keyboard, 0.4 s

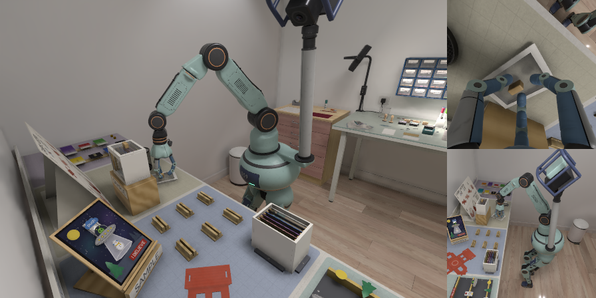R -292 504 890, -3 100 -3, 74 0 -68, 35, tips 0 -26 147, 22 12 146, -22 13 146. Base. Camera 534, -1 40 92, 100 3 0

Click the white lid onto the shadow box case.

> a6 r1 s7 i1 e15 l2 x1
